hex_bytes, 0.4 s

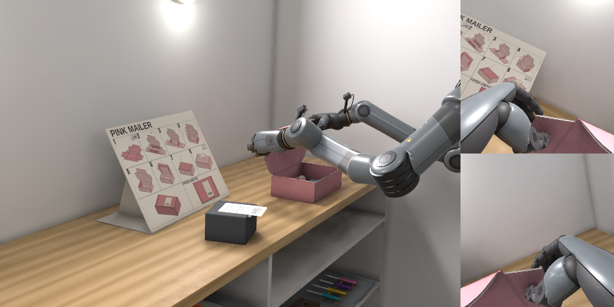R 276 387 2073, -74 51 -44, -51 0 86, 28, tips 16 24 124, 25 69 125, 6 69 125, -15 69 121. L 120 387 1816, 5 50 87, 100 0 -5, 28, tips 17 -24 124, 26 -69 125, 6 -69 124, -13 -40 67. Base. Camera 1406, 0 22 98, 100 -2 0

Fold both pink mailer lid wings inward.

800800800800800800DA28018658007F37BD8008007BE8008017CC80081F819824800800800D037FD7B280180084080080083C7F6800800800800800800
